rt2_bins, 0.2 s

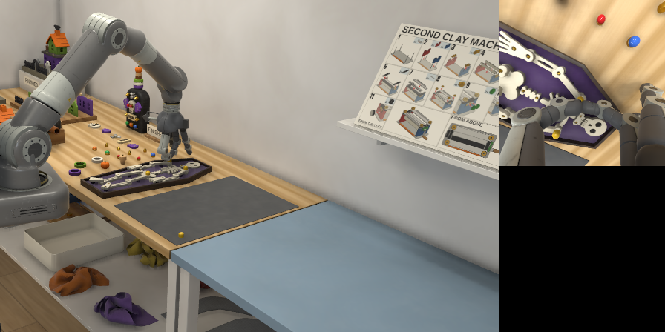R 614 279 35, 1 0 -100, 75 67 1, 0, tips 0 -11 155, 30 107 171, 0 8 157, -30 107 171. Base. Camera -276 -1666 786, 50 80 -34, 86 -51 7

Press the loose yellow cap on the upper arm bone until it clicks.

0 128 128 136 128 128 128 255 128 128 128 128 125 129 128 128 128 128 128 128 128 128 128
